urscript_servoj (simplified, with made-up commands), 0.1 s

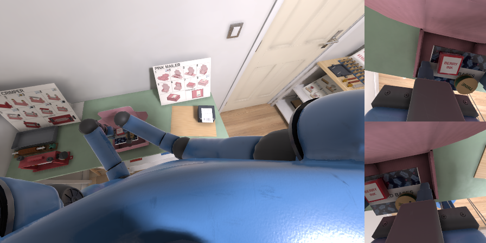R joints -52 30 69 -6 -95 49, 437 199 921, 12 -1 -99, 3 -100 2, 0. L joints 23 1 110 2 -104 -20, 432 355 923, 12 2 -99, 4 -100 -1, 0. Torso joints 764. Base. Camera 90 -13 1668, 42 -10 -90, -22 -97 0
right: servoj([-0.9015, 0.5232, 1.1960, -0.1020, -1.6560, 0.8560])
right: rq_move(255)
left: servoj([0.3958, 0.0138, 1.9230, 0.0338, -1.8175, -0.3475])
left: rq_move(255)
set_torso([0.764])
set_base([0.000, 0.000, 0.0000])

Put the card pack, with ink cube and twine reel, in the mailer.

right: servoj([-0.8879, 0.5437, 1.1383, -0.0927, -1.6020, 0.8427])
left: servoj([0.3822, 0.0305, 1.8736, 0.0452, -1.7910, -0.3340])
left: rq_move(254)
set_base([0.000, 0.000, -0.0001])
